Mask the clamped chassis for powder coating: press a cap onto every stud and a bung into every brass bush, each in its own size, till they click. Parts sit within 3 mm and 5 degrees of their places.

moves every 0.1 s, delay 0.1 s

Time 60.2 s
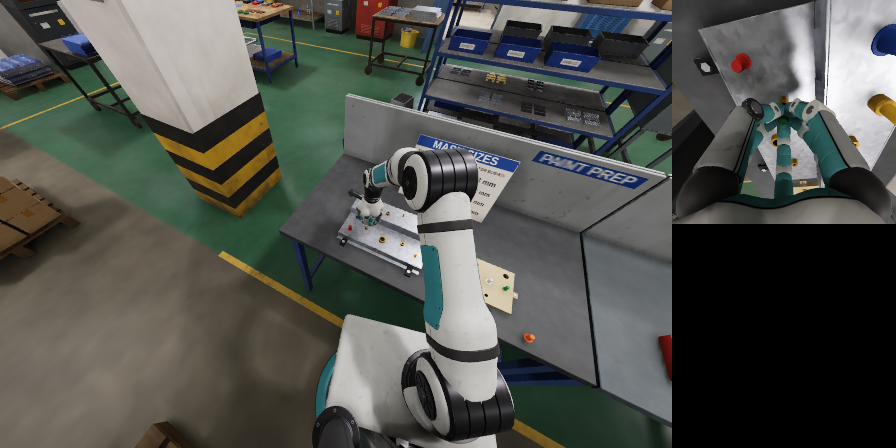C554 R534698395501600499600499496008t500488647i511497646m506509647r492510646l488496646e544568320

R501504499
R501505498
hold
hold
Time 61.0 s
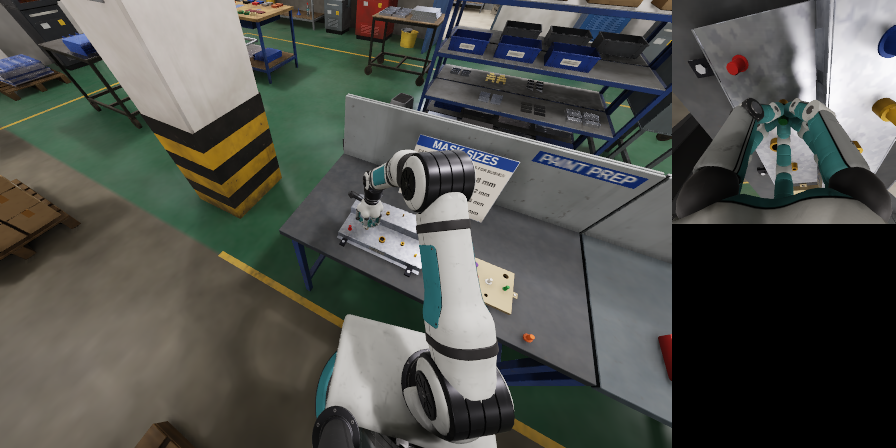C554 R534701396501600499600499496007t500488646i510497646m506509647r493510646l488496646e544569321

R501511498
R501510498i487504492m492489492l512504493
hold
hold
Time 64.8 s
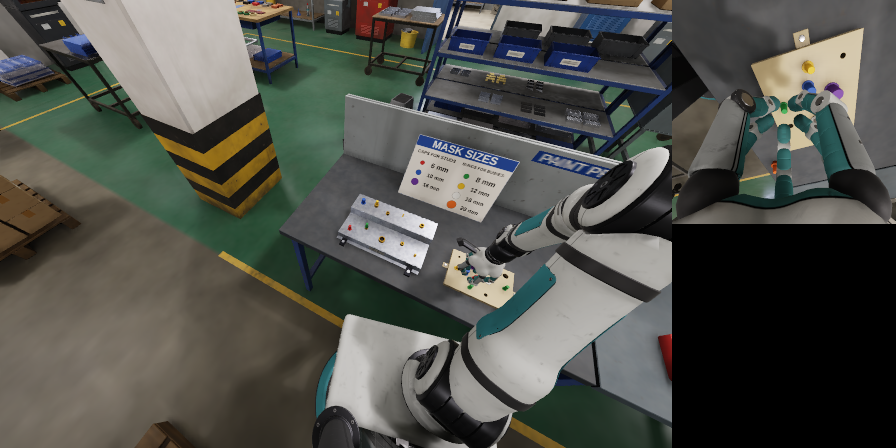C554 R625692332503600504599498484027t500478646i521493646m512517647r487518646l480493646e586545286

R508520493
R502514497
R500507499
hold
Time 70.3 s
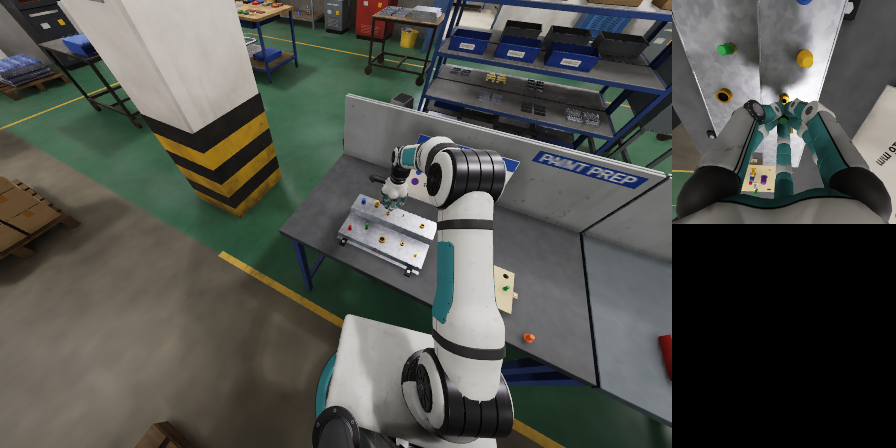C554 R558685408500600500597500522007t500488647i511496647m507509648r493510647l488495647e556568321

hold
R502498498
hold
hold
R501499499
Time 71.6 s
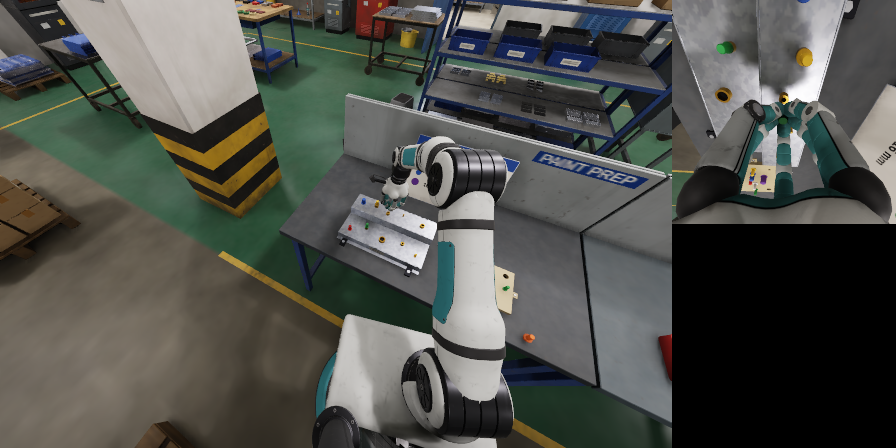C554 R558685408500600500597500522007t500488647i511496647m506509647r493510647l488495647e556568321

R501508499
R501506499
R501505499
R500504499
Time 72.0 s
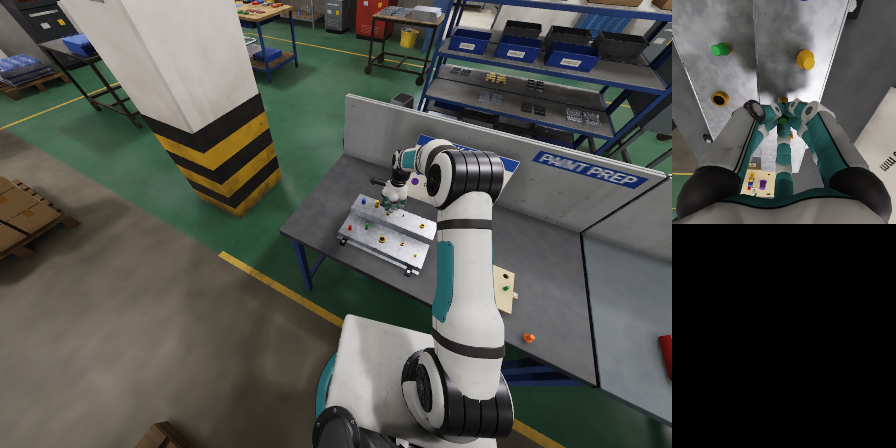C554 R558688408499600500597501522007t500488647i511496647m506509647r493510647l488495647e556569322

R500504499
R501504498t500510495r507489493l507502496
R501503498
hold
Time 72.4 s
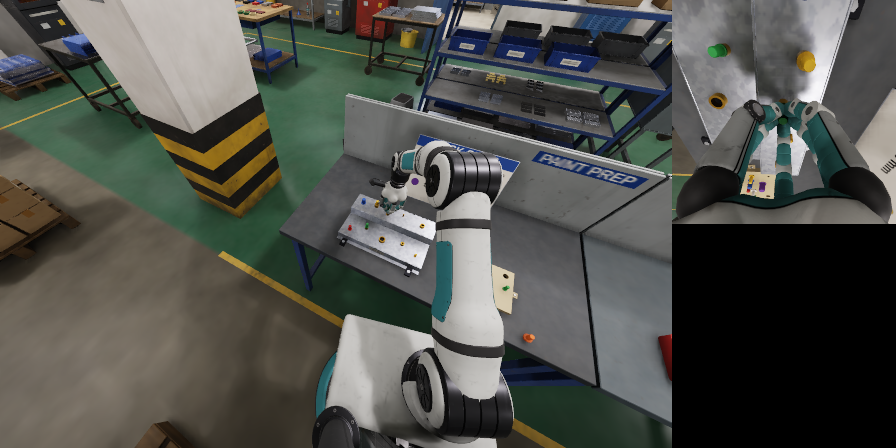C554 R558690408499600501597501522007t500488647i511496647m506509647r493509647l488495647e556570322

hold
R501506498t500513493i490503494m490487490r509486490l511503494
R501510498t500514492i488504493m489486489r510485489l513504493
R501511498r511485489
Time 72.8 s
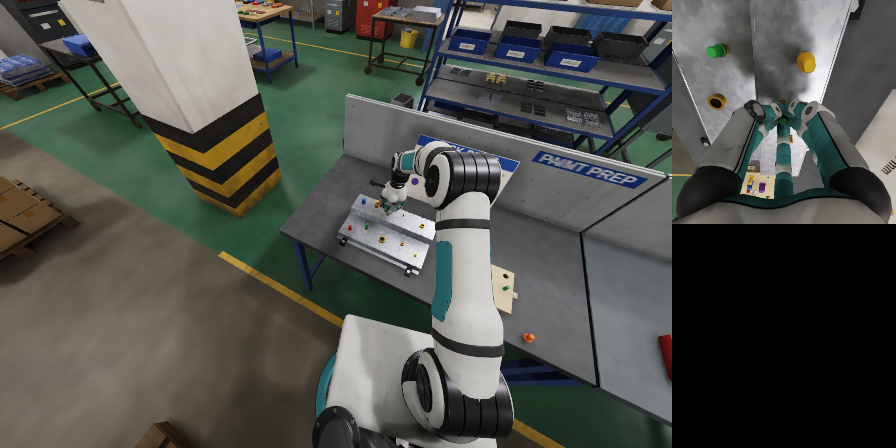C554 R558691408499600501597501522006t500489647i510496647m506508647r493509647l488495647e556571323

R501512498
R501511498
Rt500512493i487505491m491487491r510487491l514506491
hold
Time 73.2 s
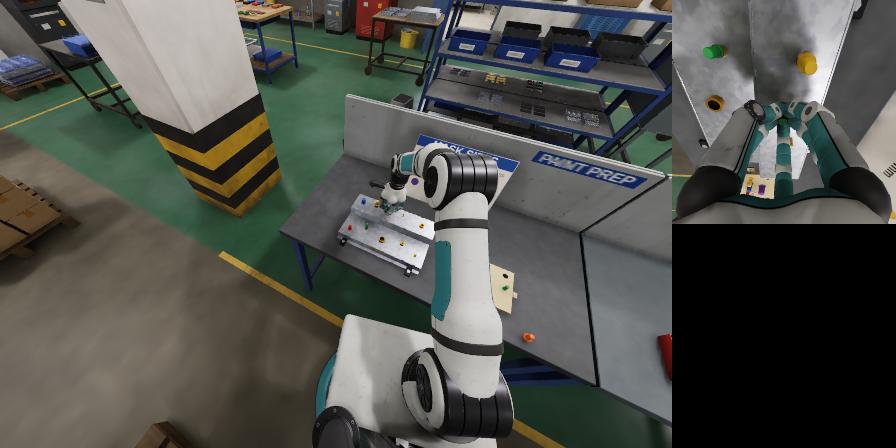C554 R558692409499600501597501522006t500489647i510497646m506508647r493509647l488495646e556572324

hold
R501504498
R501500498
R501498498
R501497498
R501497498
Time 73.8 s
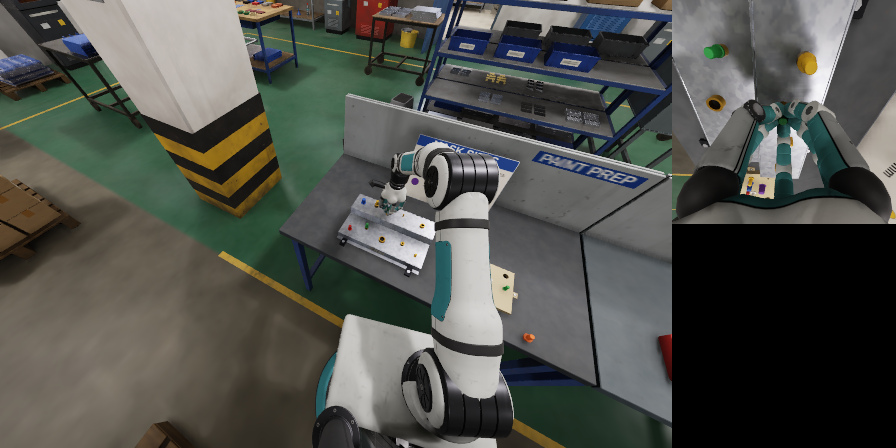C554 R558692408499600500597501522006t500489647i510497646m506508647r493510647l488496646e556572323

hold
hold
Rt500506497i493502496m495493495r505493495l507503496
R501498498t500499500i499500500m499500500r500499500l501500500
Ri501500500m500501500r500501500l499500500
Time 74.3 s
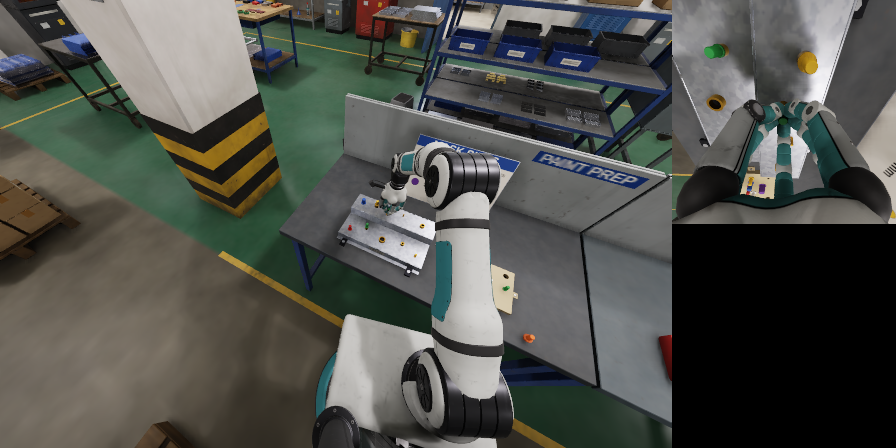C554 R558692408499600501597501522007t500488647i510496647m507509647r493510648l488495647e556571323

R501496499r500501500
R501488499t500500499i500500499m500500499r500501499l499500499
R502479497501500500500t500499499i501500499m500501499r499501499
R510473486504501500500t500495499i504499499m503504499r497504499l496499499
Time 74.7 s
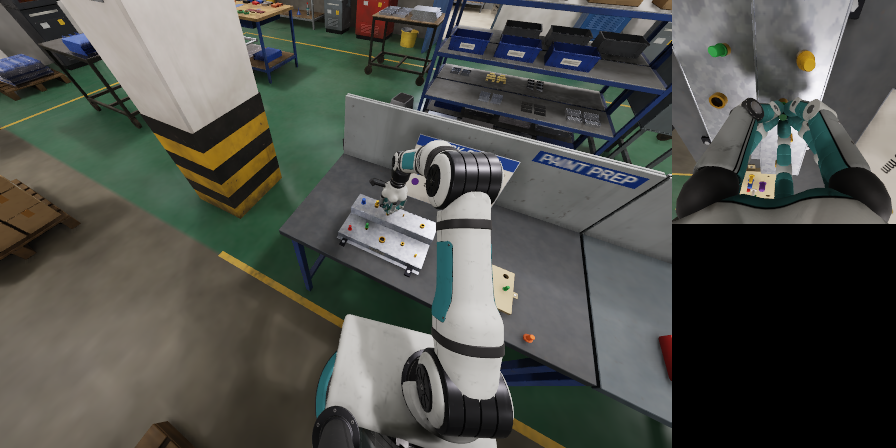C554 R558688408499600501597501522010t500487647i512496647m507510647r492511648l486495647e556570322

R520471475508502499500t500499500i502500500m502502500r499501500l498500500
R528478466512503498500t500497500i504499500m503504500r498502500l496499500
R532487461515504498500t500495500i506498501m504505500r497504500l494498501
R533494458515503497500t500493500i508497501m505506500r496506500l492498501
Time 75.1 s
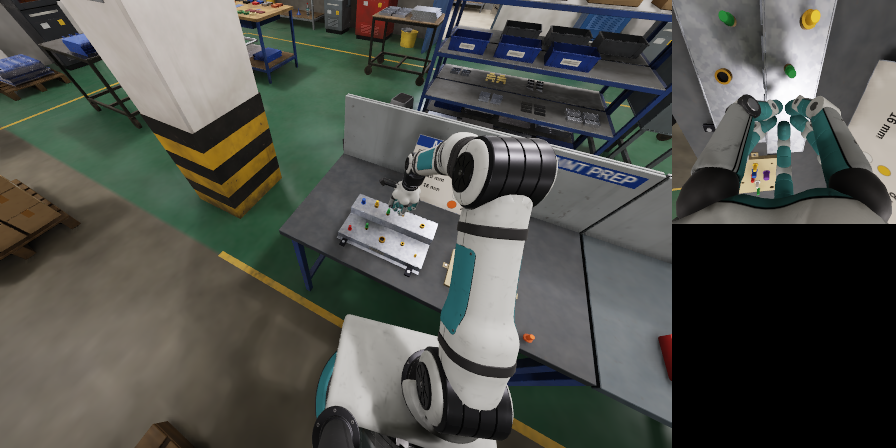C554 R567679397501599515598496519017t500483647i515495646m510513647r490514647l483494646e559555310

R534497457514503496500i506498500r497505500l495498500
R535499458509502496500t500497500m502503500l498499500
R535500458504502497500
R535500458500502497500
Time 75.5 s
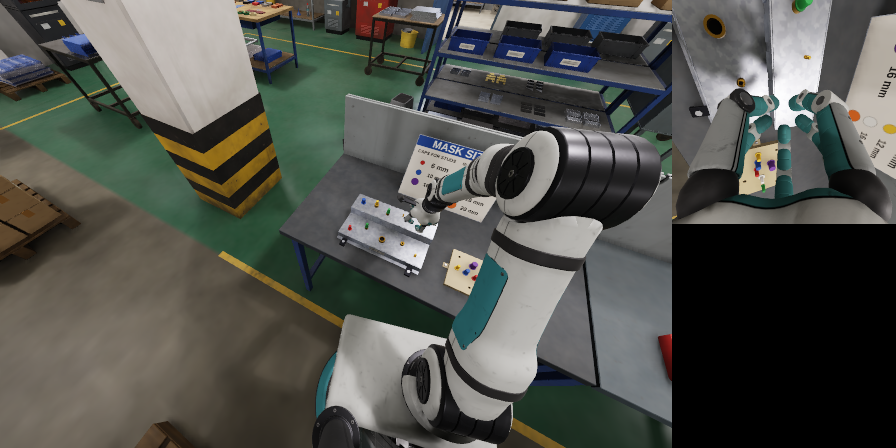C554 R582677381507595532598489514030t500477647i522493646m514519647r487519647l477492647e563543295

R535499458498502497500
R536499458497501497500
R536499458497501497500
R535499459497502497500
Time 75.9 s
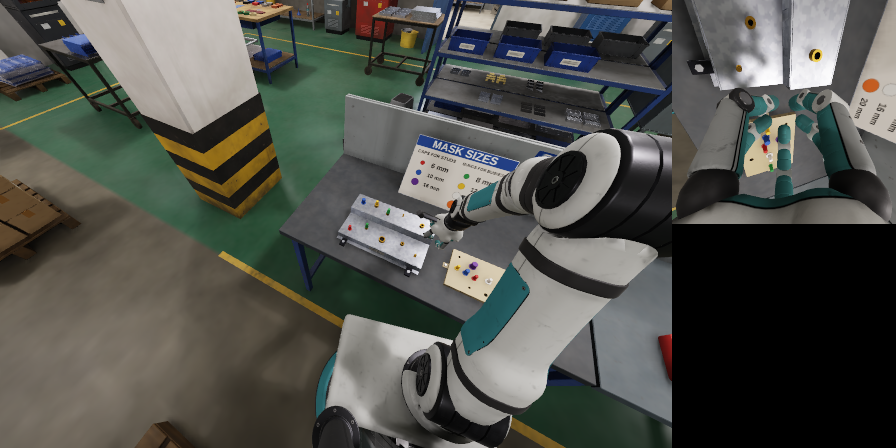C554 R598677363511595530598485512031t500477647i522493646m514519647r486519647l477492647e567539285

R535499459497502497500
R535500458497502497500
R535500458497502497500
R535499458497503498500
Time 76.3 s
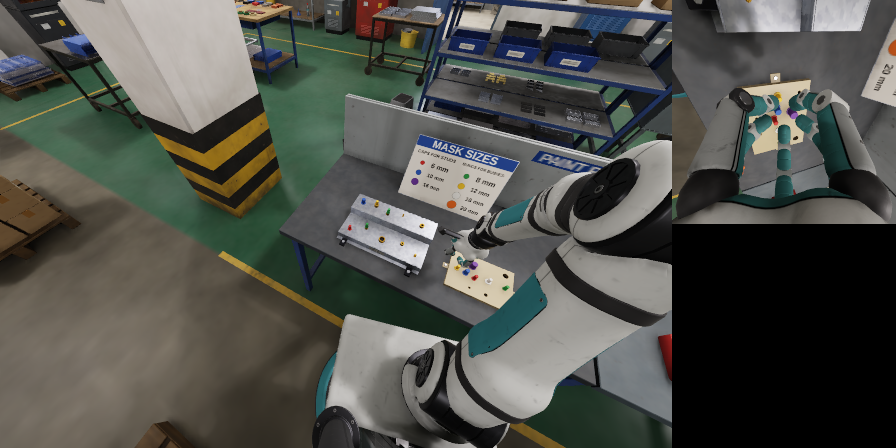C554 R613678345515595526598481510031t500477647i522493646m514519647r486519647l477492647e571537278

R536499459497503498500
R536500458497503497500
R535499458497504497500
R535499458497505497500
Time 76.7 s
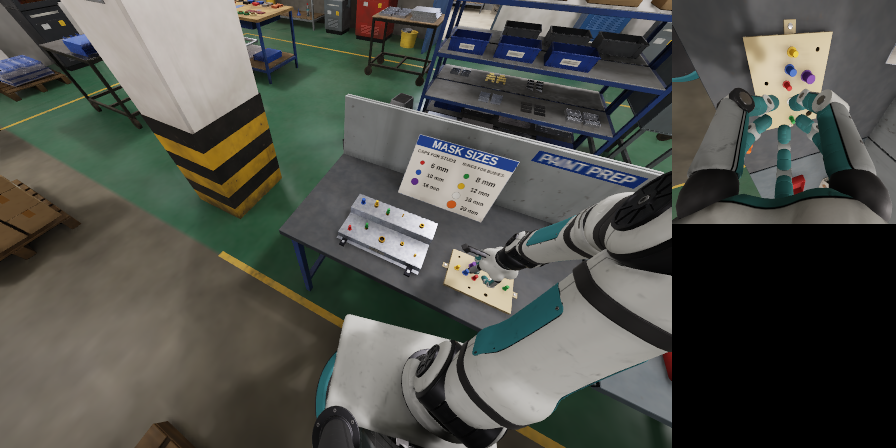C554 R628678328520596522597479507031t500477647i522493646m514519647r486519647l477492647e574535271

R535499459497505498500
R536500459497505498500
R536500459497505498500
R536502459496506500500
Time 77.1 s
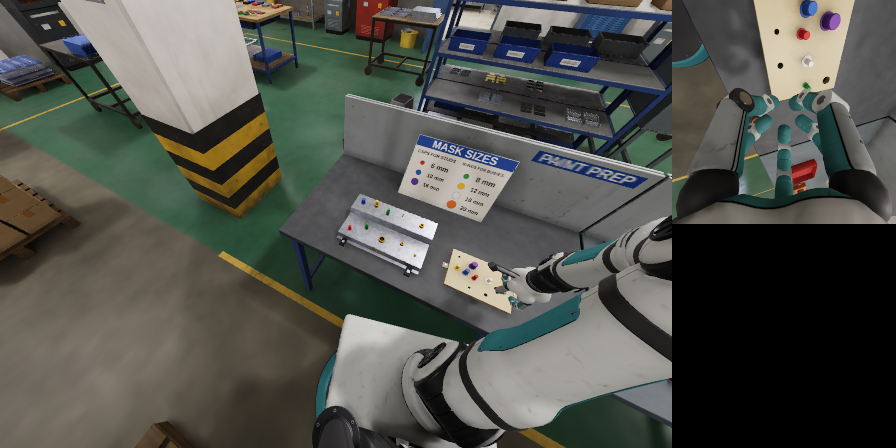C554 R644678310523596517597476500031t500477647i522493646m514519647r486519647l477492647e578535266

R535505459495507503500
R535513461494507507500
R533521464493506511500
R527531471493505513500
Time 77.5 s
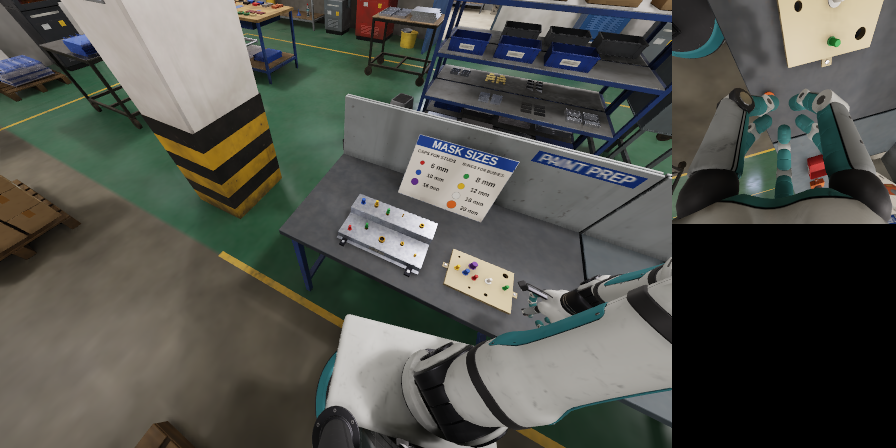C554 R658682294517598508598483493031t500477647i522493646m514519647r486519647l477492647e588538264

R520538479494503513500
R512537488496502509500
R505532494498501505500
R501522497499500502500
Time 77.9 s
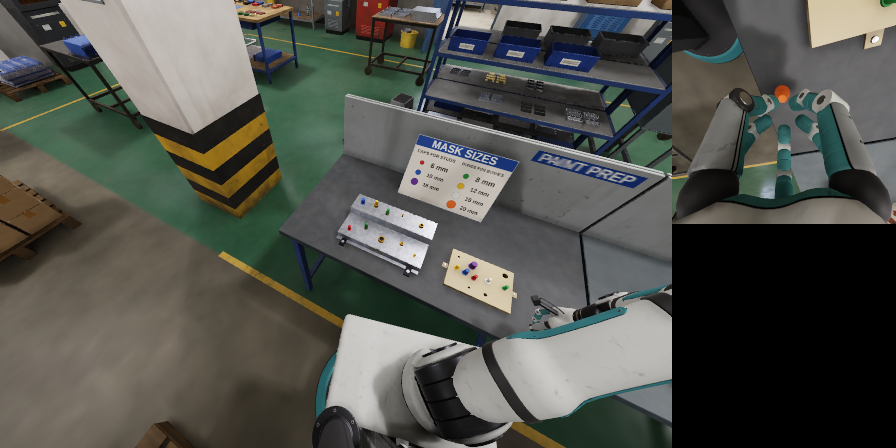C554 R665697286501600501599499489031t500477647i522493646m514519647r486519647l477492647e606550266

R499514499
R499506500
hold
hold
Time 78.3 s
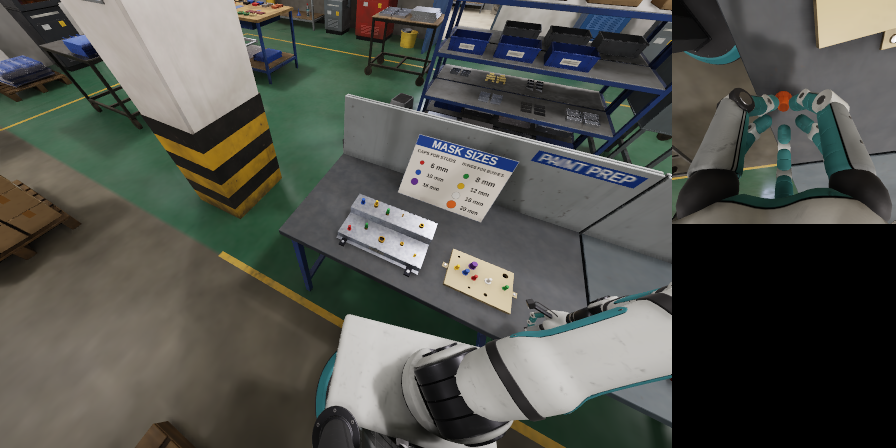C554 R666703285500600500599500490031t500477647i522493646m514519647r486519647l477492647e612555268

hold
hold
R498500500
R497500500
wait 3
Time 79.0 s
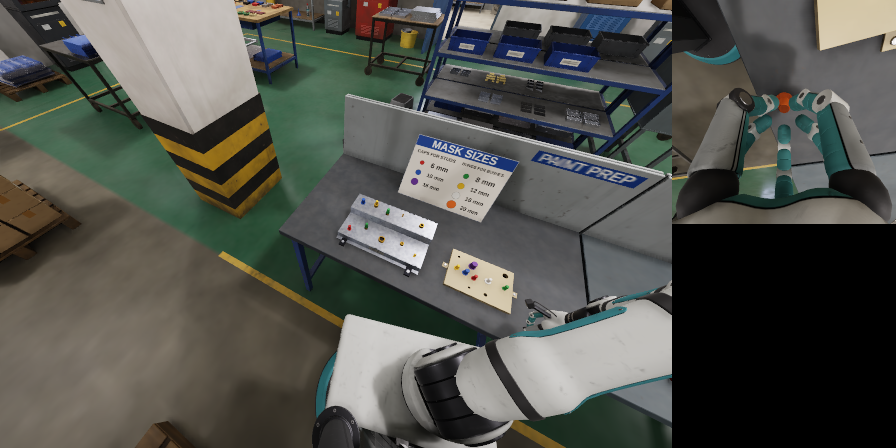C554 R665703285500600500599500490031t500477647i522493646m514519647r486519647l477492647e612555268

R499505500t500501500m500499500r500499500
R498511500t500504499i496501499m497495498r503495498l505502498
R498513500t500502500i499500500m499499500r501498500l501501500
R499511499t500504500i497501500m497497500r503497500l504502500
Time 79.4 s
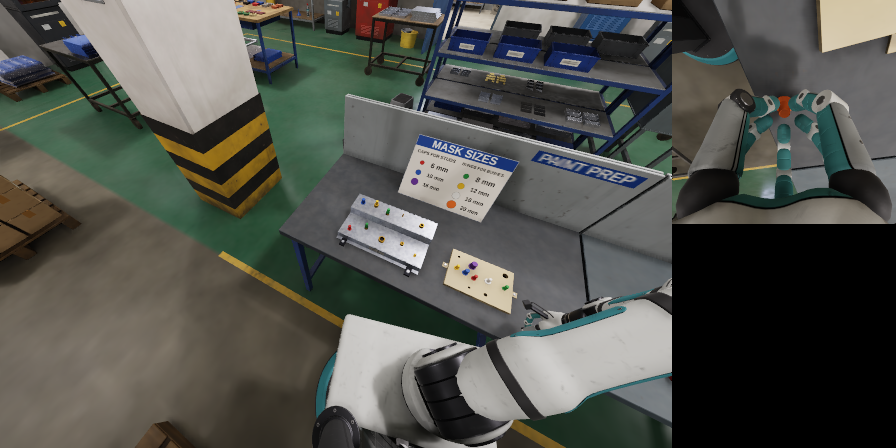C554 R665706285500600500599500490026t500479646i521493646m513517646r488517646l479493646e613557268

R499508499t500504501i497501501m498497501r502497501l503501501
R499505499t500505500m497496500r503496500l504501500
R499502500t500505500i496501500m497496500r503495500l505501500
Rt500506500i495502500m497496500r503495500l505502500
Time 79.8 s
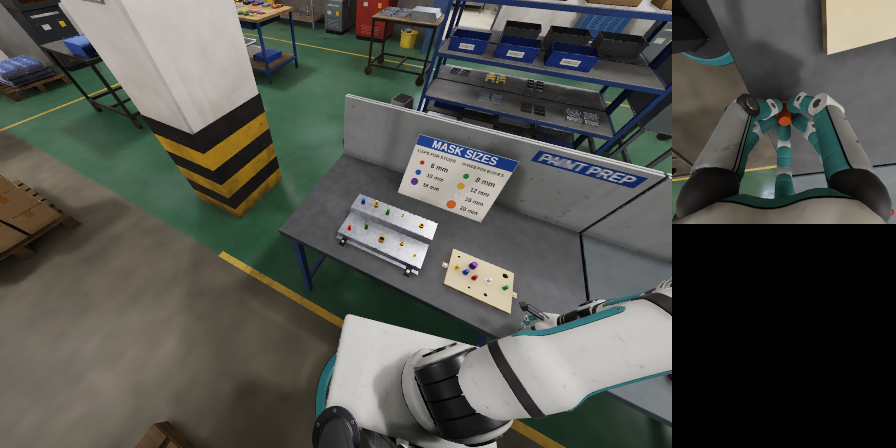C554 R665710285500600500599500490017t500484647i518494647m510514647r490514647l482494647e615559269

Rt500505500i495502500m497496500r503495500l505502500
Rt500500499i495502500m499499500r501499500l505502500
Ri499500500r501500499l506502500
R499499499t500506497i495501497m496495496r505494496l505501497
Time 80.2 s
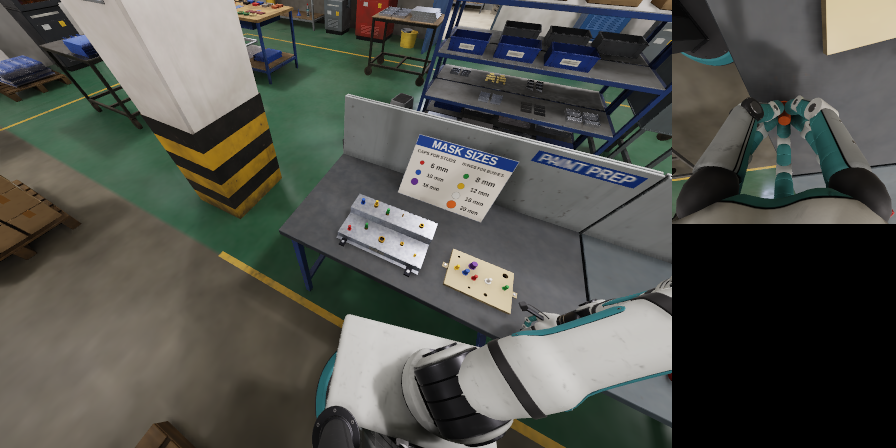C554 R665710285500600500599500490014t500485647i514496648m509512648r491512648l487496648e616559269

R499492500t500509497i491503495m494491495r507490494l508502495
R499484501l507502494
R495471503501500497500i491503495m494492495
R488463507502499495500
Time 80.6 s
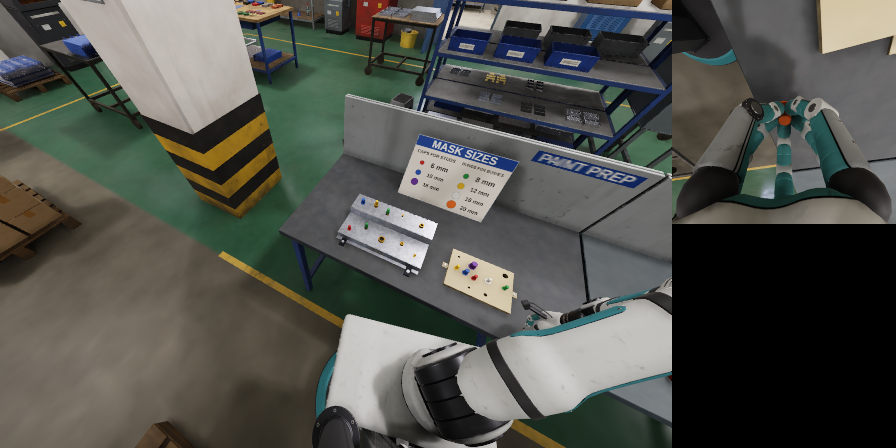C554 R664703286501600501599499490011t500487647i514496647m508512647r492511647l487496647e611555268

R477462516503497491500
R467468525505496488500
R461478530506495488500
R459487532506495491500
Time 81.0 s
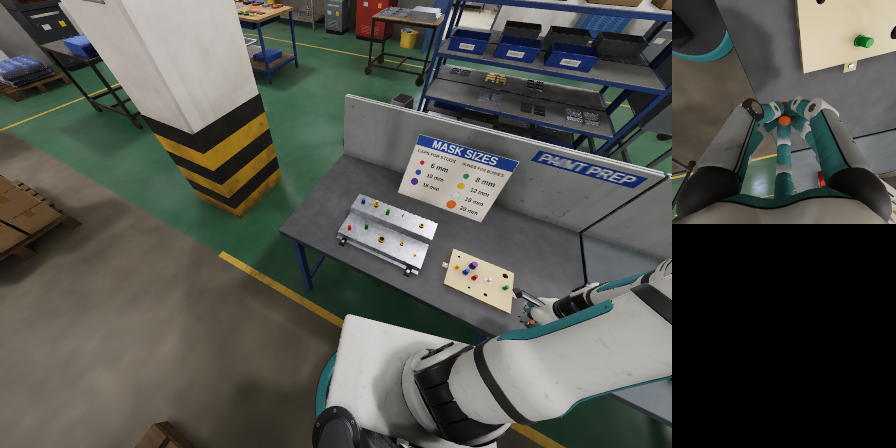C554 R654690294515599506599485493011t500487647i514496647m508512647r492511647l487496646e597544267

R458494533505496496500
R458498534504496500500
R458500535503496502500
R458500535502496503500
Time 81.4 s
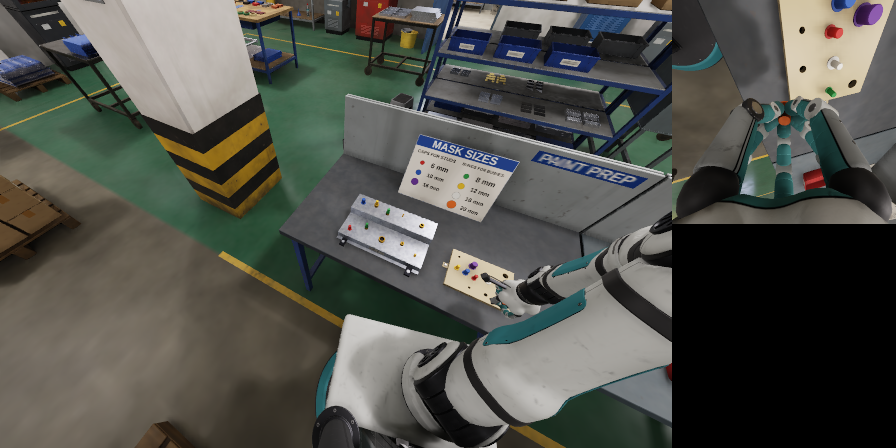C554 R636688308520597514598480499011t500487647i514496647m508512647r492511647l487496646e585539270

R458500535502496503500
R458499535502497503500
R458499535502497503500
R458500535503497503500
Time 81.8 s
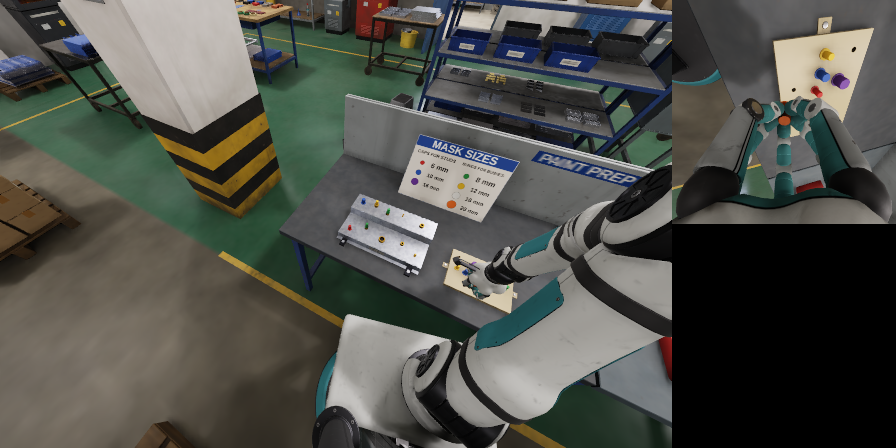C554 R618688323516597517599483503011t500487647i514496647m508512647r492511647l487496646e578538275

R458500535503498503500
R458500535503498504500
R458500535503498504500m495491495r506492495l507503497
R458500535503498503500
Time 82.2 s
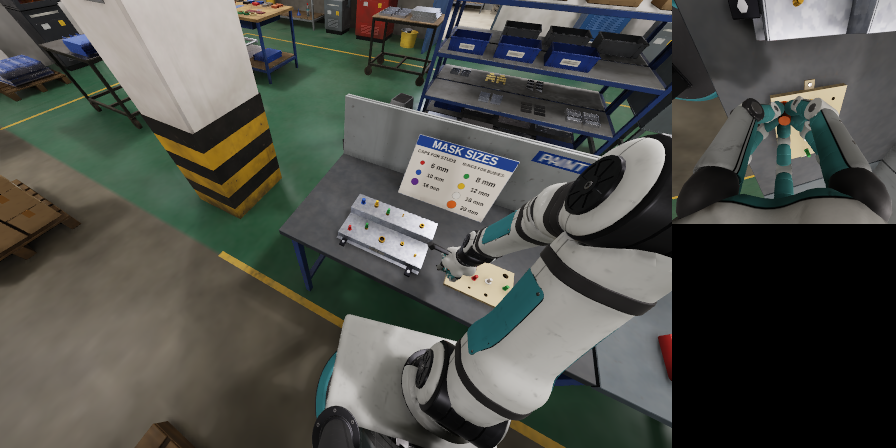C554 R600688338511597521599487506011t500487647i514496647m508512647r492511647l487496646e571538281

R458499535503497503500
R457499535503497503500
R458499535501497503500
R458500535499497503500
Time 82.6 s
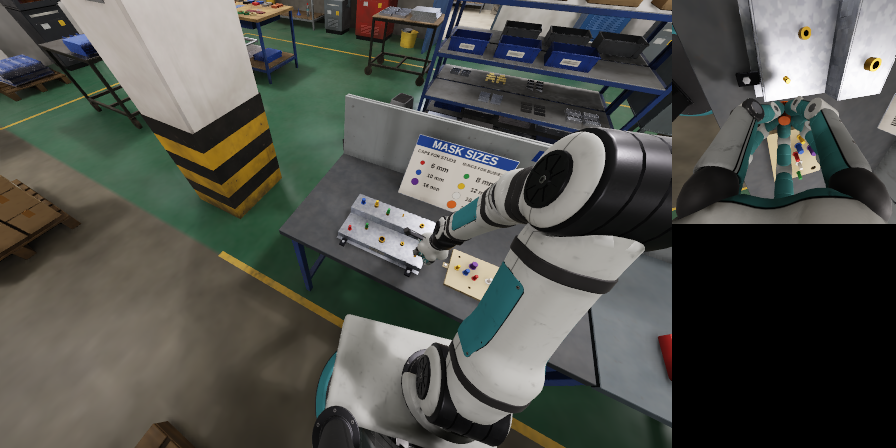C554 R582688353507597525599490509011t500487647i514496647m508512647r492511648l487496647e565539287

R458500536494496504500
R458500536490496504500
R460502535487495503500
R462504532487495503500
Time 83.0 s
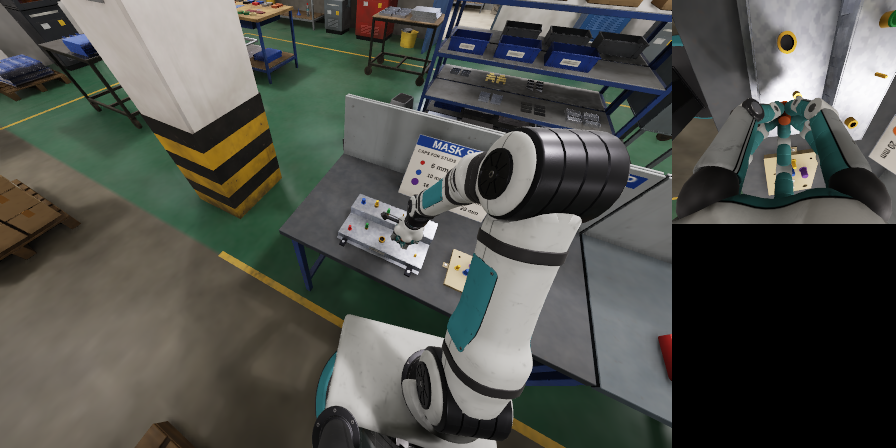C554 R563688368502599514599496515011t500487647i514496647m508512647r492511648l487496647e558544296

R468507527490495502500
R476510520494496501500
R487511511497498501500
R495509504499499501500
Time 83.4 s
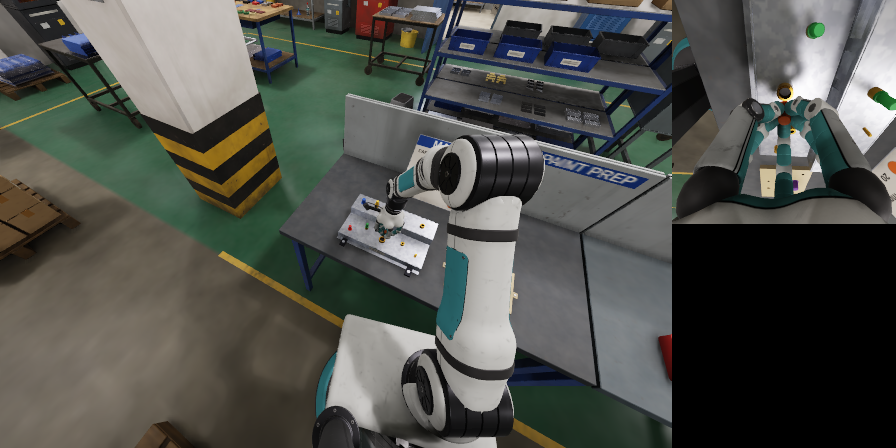C554 R550692378500600500597500522011t500487647i514496647m508512647r492511648l487496647e553554308

R500505500
hold
hold
hold
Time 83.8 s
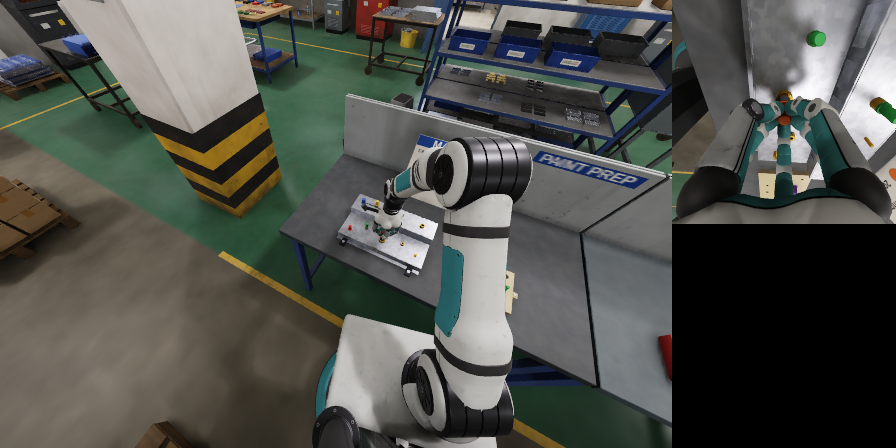C554 R549695379500600500597501523011t500487647i514496647m508512647r492511648l487496647e552556311

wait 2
R502499498
hold
R502499499
hold
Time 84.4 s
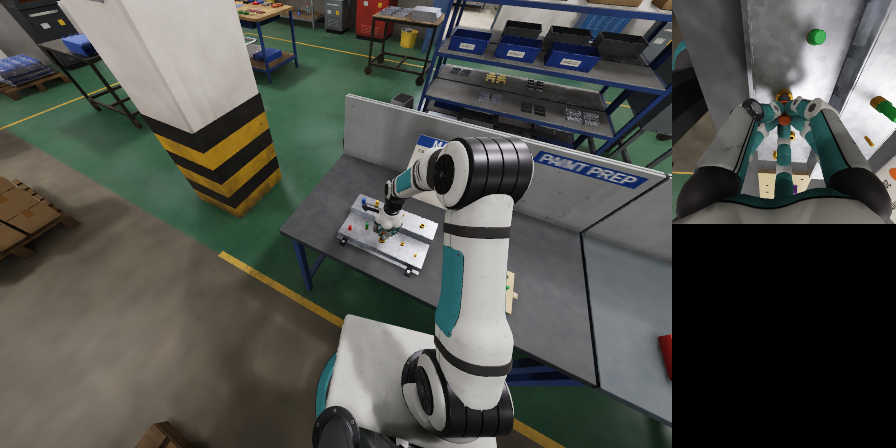C554 R550695379500600500597501523011t500487647i514496647m508512647r492511648l487496647e552556311

hold
hold
Ri491504494r505492495l507503495
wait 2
R500503498499500501500
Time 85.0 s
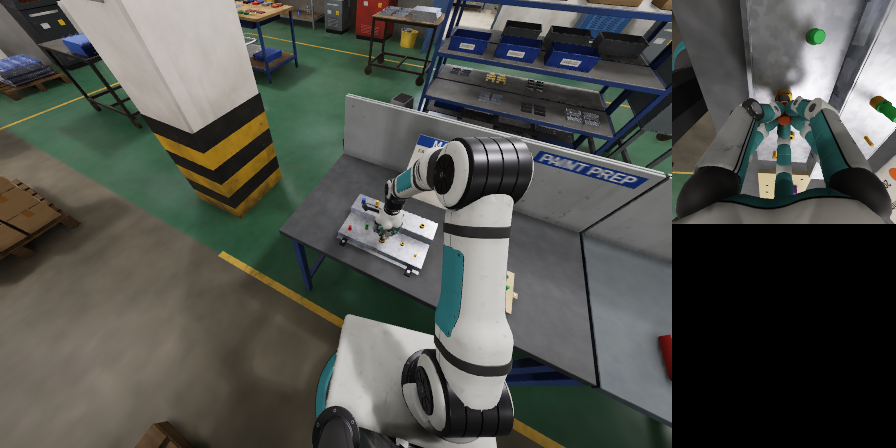C554 R550695379500600500597501523011t500487647i514496647m508512647r492511648l487496647e552556311

R500507498498500502500
R501508499499500502500
R501506499
R501505499
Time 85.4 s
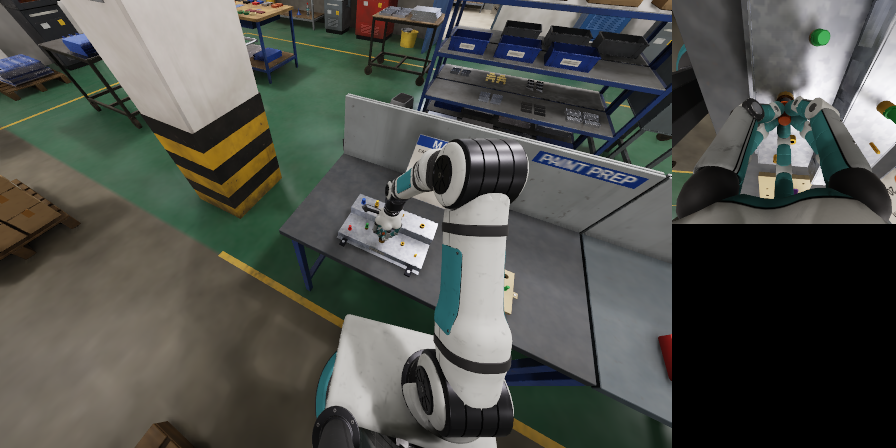C554 R550697379498600498597503523011t500487647i514496647m508512647r492511648l487496646e553558313

R501504499
R501504499
R501504499
hold
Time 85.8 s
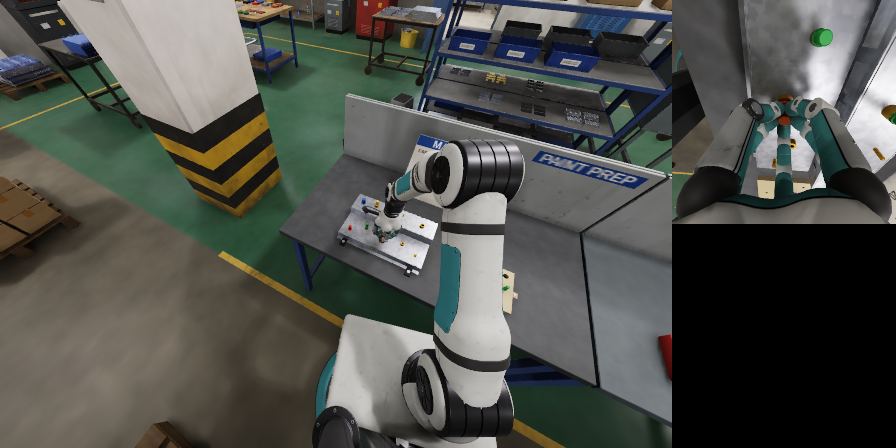C554 R550700379497600498597503523011t500487647i514496647m508512647r492511647l487496646e553559314

R501503498
hold
hold
R500506498t500508496i489503494m494489493r507491494l509503495
R500511498t500510494i486505492m492486491r509488492l512504493
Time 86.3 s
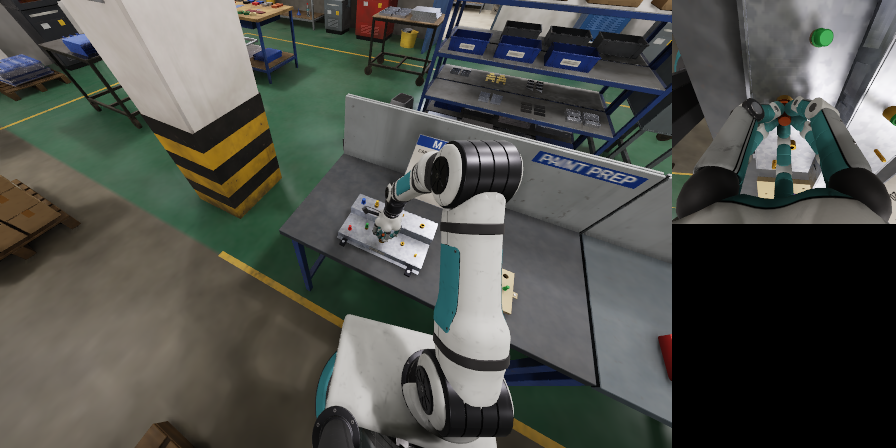C554 R550700379497600498597503523011t500487647i513496646m508512647r492511647l487496646e553560315

R501513498t500511494i486505491
R501514497i486504492m491487492r510487491l513504493
Rm491488491
R501510498
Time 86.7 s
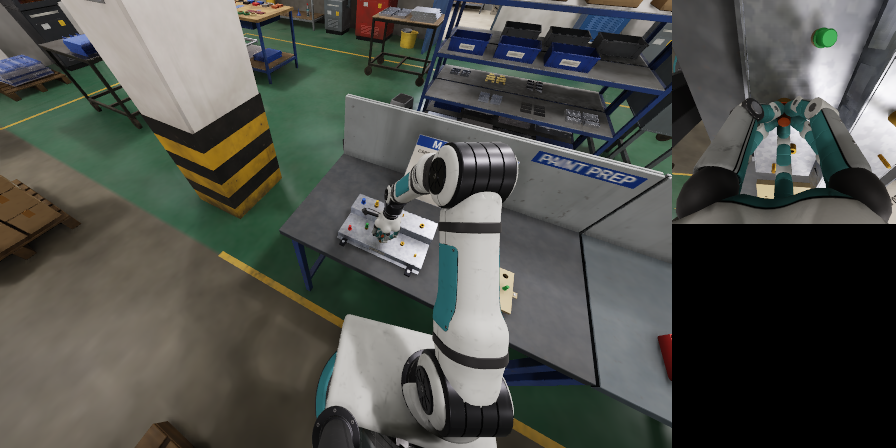C554 R550702380497600499597503523010t500487647i513496646m508511646r492510647l488496646e553561316

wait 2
R500505498
R500501498
R501498498
R501497498
